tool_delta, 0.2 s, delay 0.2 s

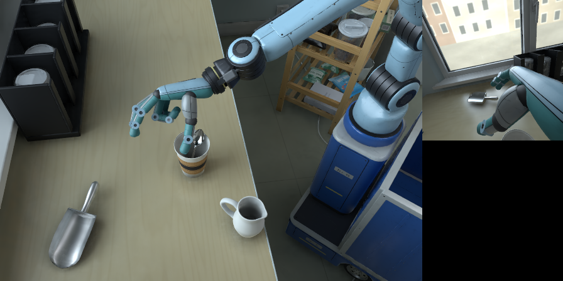R -107 675 521, -32 65 -69, -95 -20 26, 97, tips 18 -1 148, 28 113 149, 7 113 149, -12 48 79, -26 47 71. Camera 873, 1 79 61, 100 -1 0

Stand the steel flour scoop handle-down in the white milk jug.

R506511515498492500499t500500500i500500501m500500500r500500500l500500500
